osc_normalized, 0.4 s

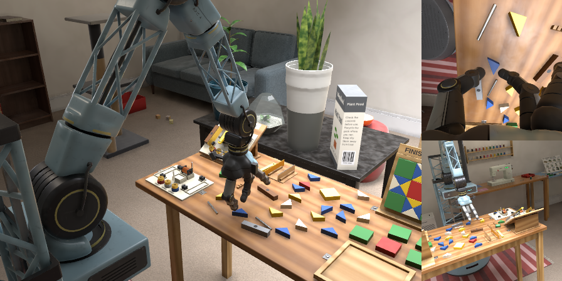R 592 -13 62, 5 1 -100, 99 14 5, 27, tips 0 -26 176, 30 124 157, 0 24 178, -30 125 157. Base. Camera -212 -713 754, 64 65 -41, 71 -71 -2

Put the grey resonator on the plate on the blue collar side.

[-0.126, -0.437, -0.047, 0.002, -0.017, 0.058, 0.64, 0.000, 0.000, 0.000, 0.000, 0.000, 0.000, 0.000, 0.000, 0.000, 0.000, 0.000, 0.000, 0.000, 0.000, 0.000]
